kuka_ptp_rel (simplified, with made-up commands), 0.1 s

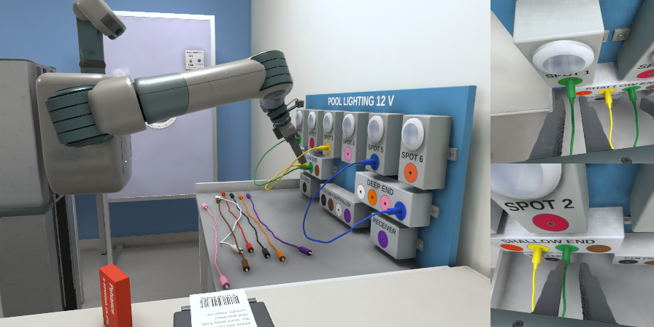R joints 104 -4 -105 76 -104 62 -84, 728 190 179, 52 19 -84, -6 -96 -26, 22. L joints 113 53 -103 100 -99 73 -129, 728 348 264, 51 2 -86, 3 -100 0, 22. Torso joints 645. Base. Camera 259 -982 388, 21 96 -18, 98 -21 0

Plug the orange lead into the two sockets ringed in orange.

R: PTP_REL {A1 1.71, A2 1.22, A3 0.33, A4 2.48, A5 1.19, A6 2.80, A7 3.57}
L: PTP_REL {A1 0.38, A2 -0.01, A3 -0.20, A4 2.18, A5 -1.03, A6 1.93, A7 5.23}
